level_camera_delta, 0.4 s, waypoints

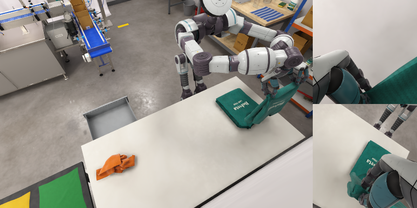R 667 847 660, 27 79 -56, -35 62 71, 5, tips 22 48 152, 32 72 154, 6 74 154. L 868 846 755, 28 79 -55, -35 61 71, 3, tips 17 -37 153, 31 -60 154, 3 -61 154. Base. Camera 2094, -4 81 59, 100 5 0

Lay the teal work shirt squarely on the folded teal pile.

R500545469497500498495t503531485i498477490m501490496 L502544470497499498497t509461485i497522489m503512493 B500500500
